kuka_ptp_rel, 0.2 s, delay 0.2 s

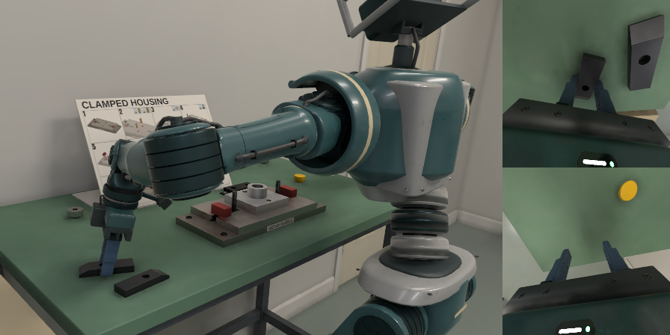R joints 106 83 -100 119 -86 94 -53, 359 -372 130, 0 0 -100, 100 0 0, 60. L joints 102 99 -119 120 -112 77 -89, 319 482 14, 9 19 -98, -90 43 0, 32. Torso joints 380. Base. Camera -401 874 431, 66 -71 -26, -72 -69 7

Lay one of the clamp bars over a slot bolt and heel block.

R: PTP_REL {A1 -0.02, A2 -0.06, A3 -0.02, A4 -0.04, A5 0.00, A6 -0.01, A7 0.02}
L: PTP_REL {A1 1.87, A2 -1.11, A3 4.55, A4 1.72, A5 4.00, A6 7.50, A7 6.95}
L: GRIP(19.6)
